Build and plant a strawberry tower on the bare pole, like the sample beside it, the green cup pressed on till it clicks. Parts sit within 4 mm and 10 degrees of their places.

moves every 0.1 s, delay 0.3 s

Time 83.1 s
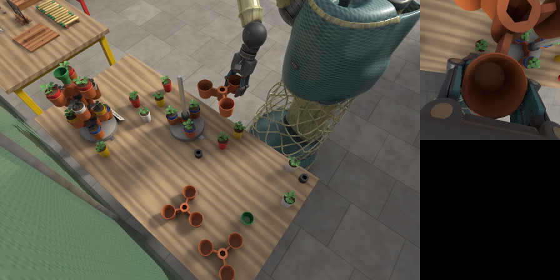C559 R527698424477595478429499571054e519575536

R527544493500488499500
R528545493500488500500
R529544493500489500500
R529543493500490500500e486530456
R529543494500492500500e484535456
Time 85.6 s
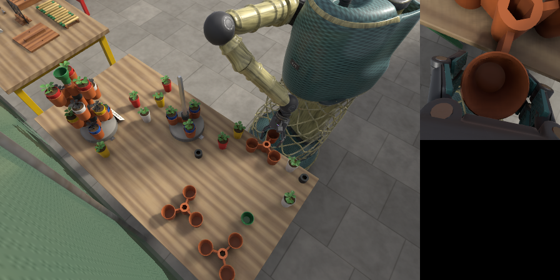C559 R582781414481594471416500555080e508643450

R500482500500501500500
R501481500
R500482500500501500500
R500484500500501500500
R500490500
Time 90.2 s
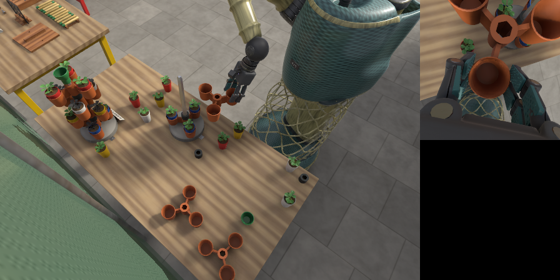C559 R525708429468594490470500595058e504590529

R501500498500500501500 B500500544
R501500497 B500500553
B500500552
R501499500 B500500542
B500500526
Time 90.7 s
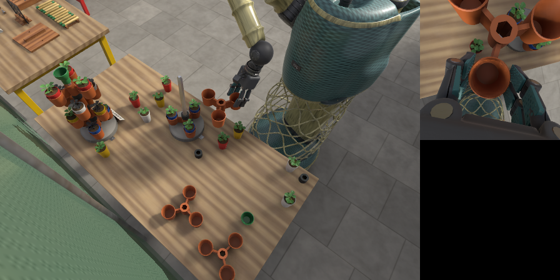C559 R531708420469594487462500593058e502590518

R500499501
R499499502
hold
hold
hold
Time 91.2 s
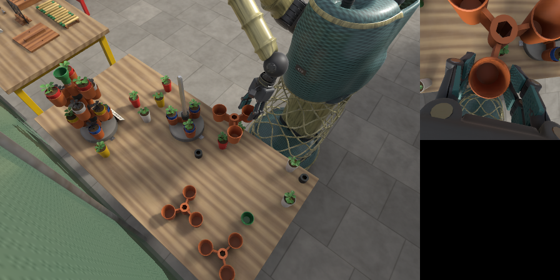C559 R541708405470594484451500587058e500589498

hold
hold
R493491499500503500500
R485482497500506500500
R478473496500509500500
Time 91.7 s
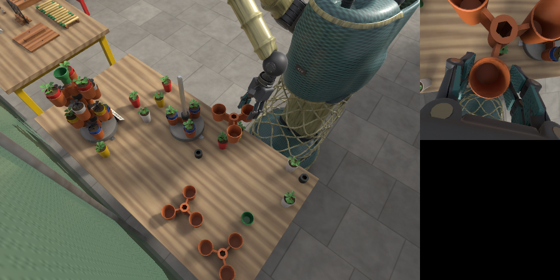C559 R541708406470594483451500587058e500589499

R473467496500511501500
R469464495500512501500
R468462495499513501500
R467462496499513501500
R467463497500512501500
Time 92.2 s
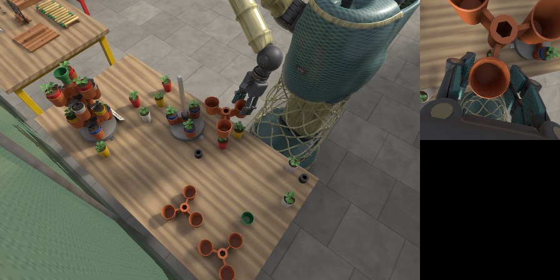C559 R531697405469594488463500593058e500587506

R466466499500512501500e501498513
R464468502500511501500e499499514
R459474505500511500500
R457480507500512501500
R457488509500512501500
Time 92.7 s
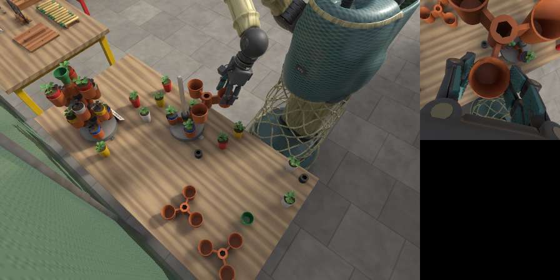C559 R513677403466594495486500599058e502584516

R459495511500512501500
R467499511500509501500
R477500508500506501500
R489500504
R498500501501501501500
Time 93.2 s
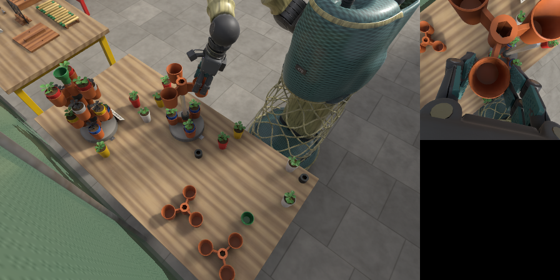C559 R490668407467594503509500600058e500585522

hold
hold
R503500511
R504501524500500499500
R505500533
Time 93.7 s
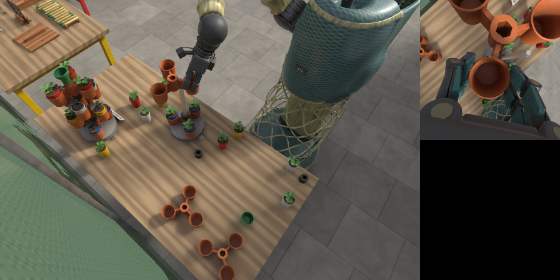C559 R483668409466594505515500599058e499586524

R505501535500500499500
R505503530500499499500
R505504524
R503506516501500499500e497508515
R501508507
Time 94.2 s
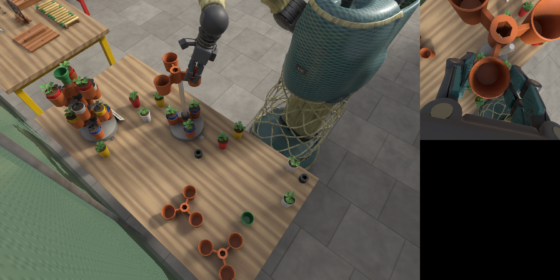C559 R485669422468594504515500599058e499587537

R500511502
R501510500
R502510500
R501512500
R500515499
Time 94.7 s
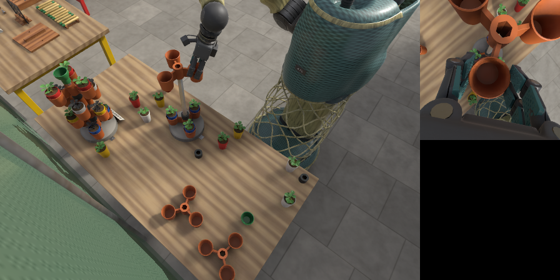C559 R486673430469595505514500599058e498590545

R500517499
R501516500
R501515500
R501515500
R500514499
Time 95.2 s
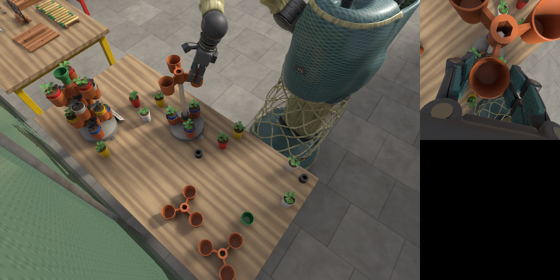C559 R486681430469595505514499599058e496592543

R500508500
R501502500
hold
hold
R500510499
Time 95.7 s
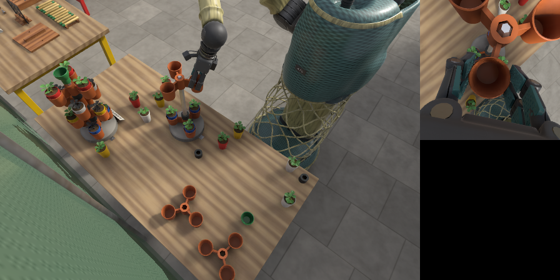C559 R486688430469595505514499599058e494594541

R500521500
R501528500
R501529500e490511491
R500530499
R500531499
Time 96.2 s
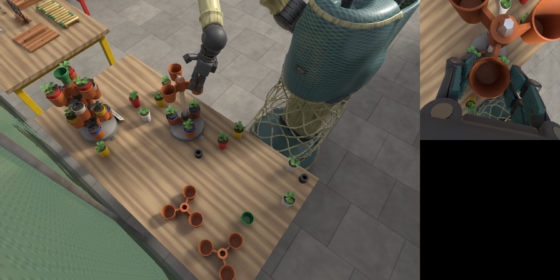C559 R486693430469595505514500599058e493595539

R501531500
R501530500
R500530500
R500530499
R501530499
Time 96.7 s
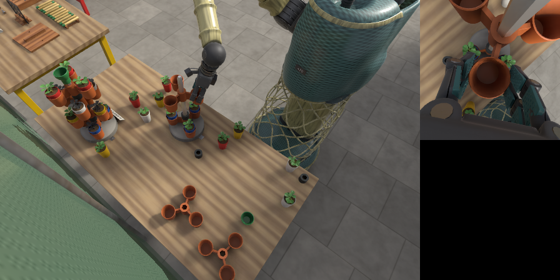C559 R486710430469595505514500599058e488601533

R501530500
R501529500
R500526500
R500521500e493513492
R501515500
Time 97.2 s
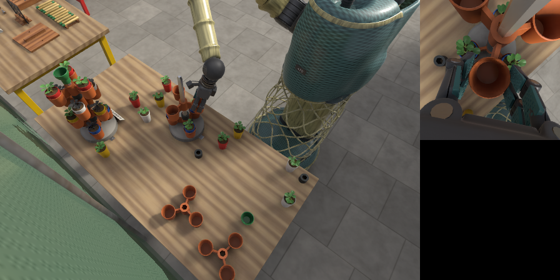C559 R486728430469595505514500599058e483607526

R500508500
R500501500500500500518
R501499500
hold
hold
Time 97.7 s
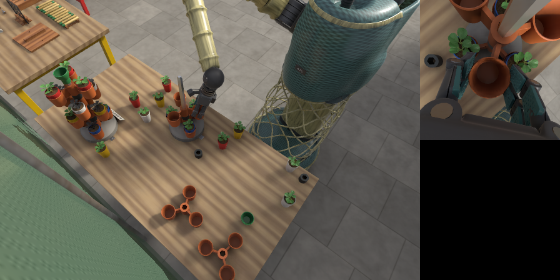C559 R486738430469595505514500599058e480613522

hold
hold
R500489500
R500478498500500501500
R503472489500502503500
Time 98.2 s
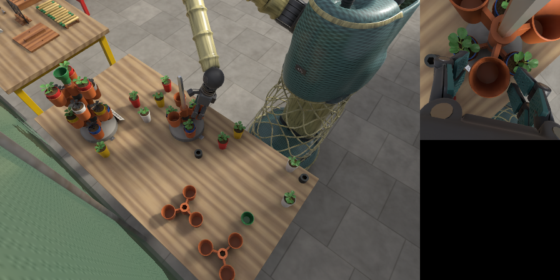C559 R486738430469595505514500599076e480613522

R505472477500504504500
R505479463501505507500
R505490455502506509486
R504502453503505511500
R503512454503504512500
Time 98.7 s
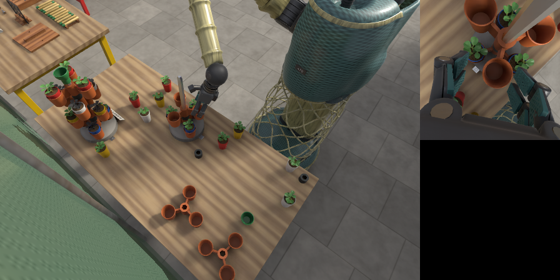C559 R487726423465593506518501598076e484606520

R502523460503504512500
R501531467503505512500
R499539476503505511500
R497544483503504510500
R496546487502504509500
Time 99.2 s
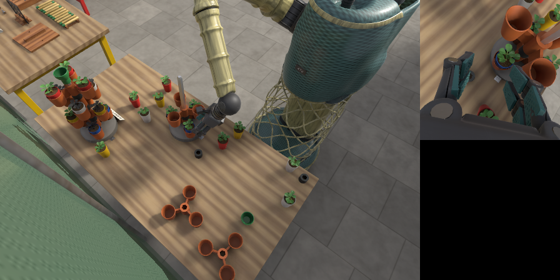C559 R489732399447583516527499596062e494605482

R496543490502504509500
R497534493502503507500
R498524495502502505500
R498512499
hold
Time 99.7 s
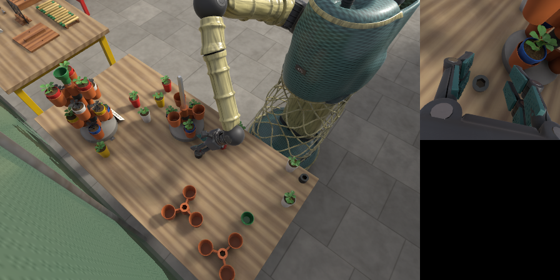C559 R488755390435572525536500593062e500621453

R500499500
hold
R500501500
R499510500
R499519499
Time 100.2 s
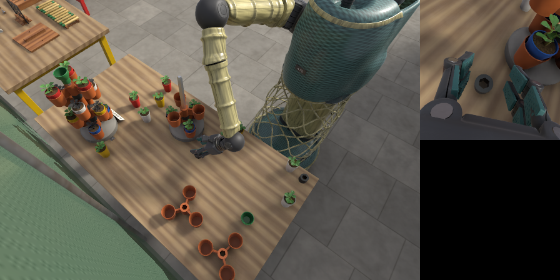C559 R487760390433569527537500593062e502627447

R500523498
R500523499
R500519501
R500515501
R500508500
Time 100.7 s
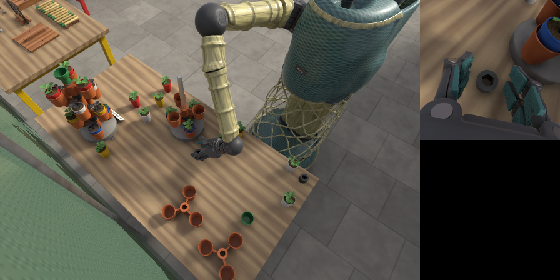C559 R487768389433569527537500593062e501632445

hold
hold
R501499500499501500460
R500500500499501500460
R500500500500500500460
R500500500501500500460
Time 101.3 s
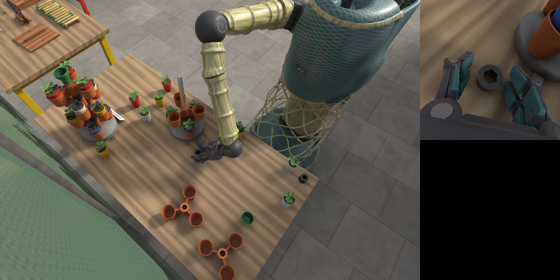C559 R486773389433569527537500593062e501637443

R501500500500500500490
R500500500500500500490
R500500500500500500490
hold
hold
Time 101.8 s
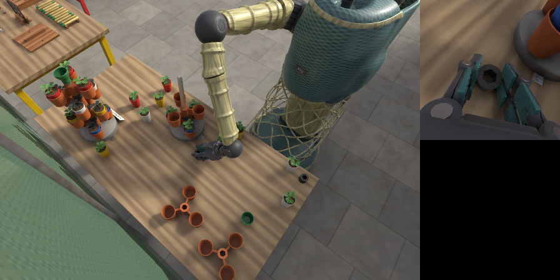C559 R486773389433569527538500593036e501637443

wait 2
R500488500
R500476500
R500466502500499500500
R499460504
R499455505500498499500
R499452507500497499500
R498451511
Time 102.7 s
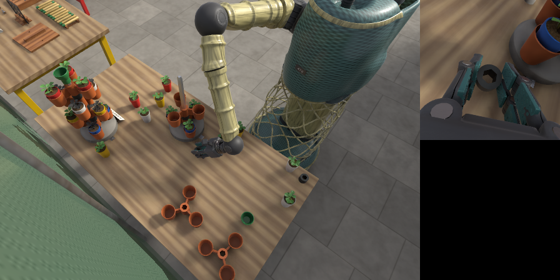C559 R487764389433569526537501593036e501630446

R498451514500498500500
R497452517500497500500
R497453520
R497454523501498500500
R497455523501498500500
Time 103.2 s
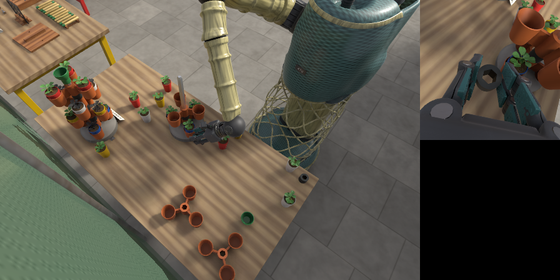C559 R486738394433570523532501595036e502610461

R498455523500498501500
R500454523500498501500
R502454523501498500500e507475543
R503455523501498500500
R503456523501498500500
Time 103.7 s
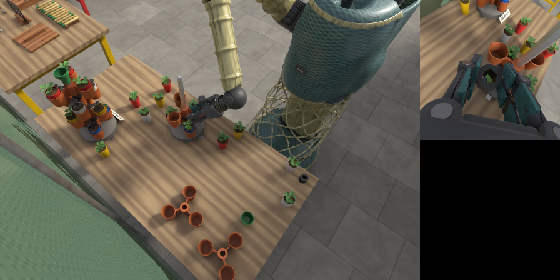C559 R484712407431570519528501596036e504591483

R505456524501498500500
R506457524500498501500
R506460523500498501500
R505469519
R504479513501499500500
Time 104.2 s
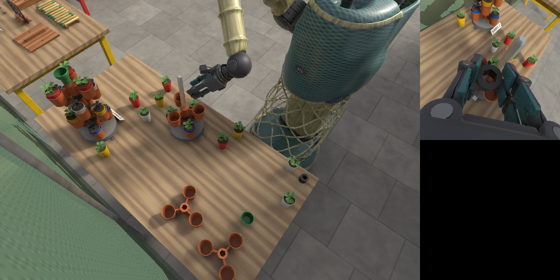C559 R486687420431570516523500597036e509578508

R502489506
hold
hold
hold
hold
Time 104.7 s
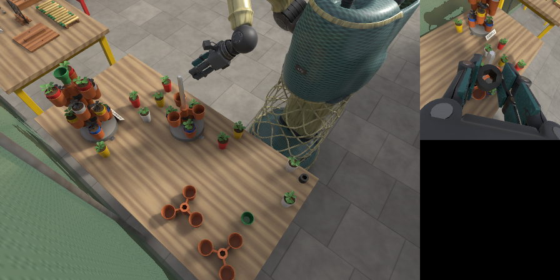C559 R488673429430570514520500598036e515572524

hold
R488500502
R476501504
R470503507
R469504508e486512514
R473504506
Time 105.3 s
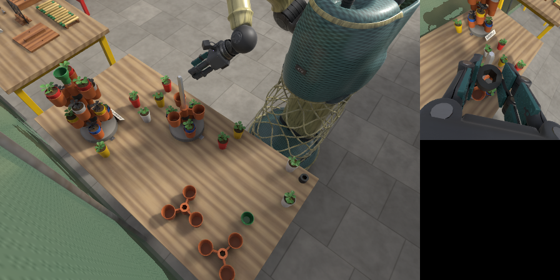C559 R486673429429569515520500598036e514573525

R478505505
R487507502
R495509500
R499511500
R501512500500499500500
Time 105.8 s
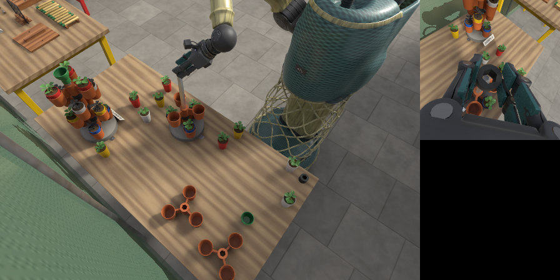C559 R470675433430570515520500598036e508578531

R501515500
R501520500
R500532499
R500542499
R500546500
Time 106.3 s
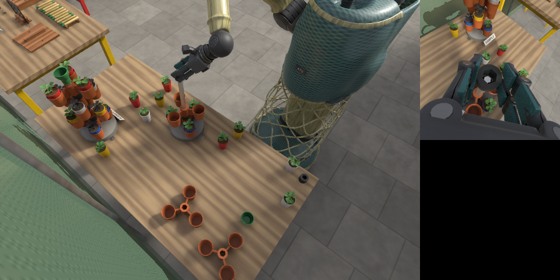C559 R469681433430570514519500598036e505580529

R500547500
R500548500
R500548500
R500545500
R500541500
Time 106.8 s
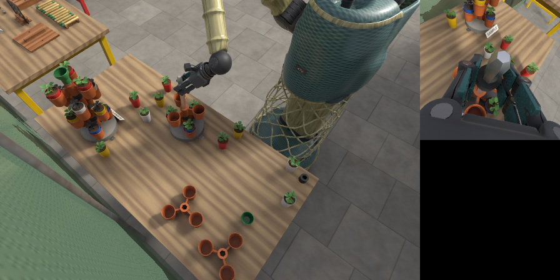C559 R469704433430570514519500598036e498588518

R500531500
R500520500
R500509500
R500502500500500500518
hold
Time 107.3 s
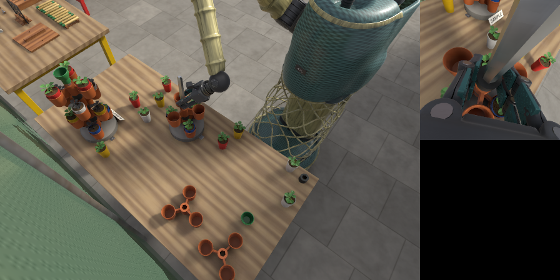C559 R469726433430570514519500598036e490600506

hold
hold
hold
hold
R510494497
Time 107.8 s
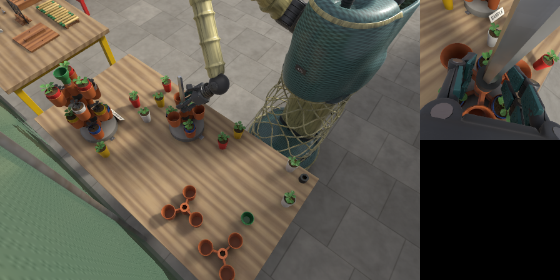C559 R469730433430570514519500598054e489601505

R521488495
R530486493500499499500
R536488492499497496500
R541495491499493492500
R546502490499490488520
R549509490499489486500
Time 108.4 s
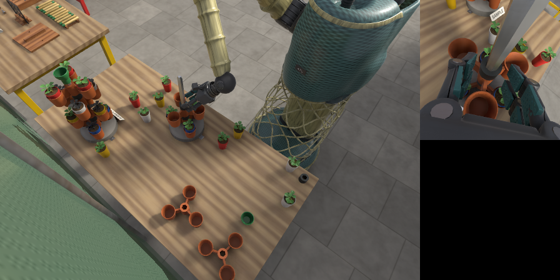C559 R477726431430570513518500598054e492598503

R550514491499490485500
R549518492500490485500
R548521492500490484500
R548524491500489484500
R546526492501489485500
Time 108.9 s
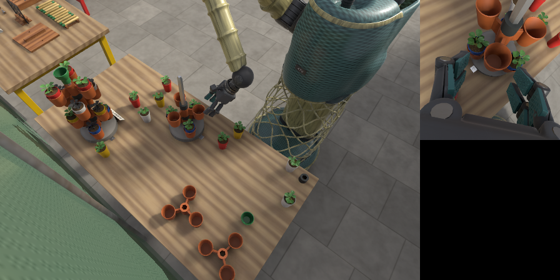C559 R503727426445584501502500600074e492598503

R544527492502489485500
R541527492502490486500
R531523494502492489500e489525486
R521517496502494491500
R511510498
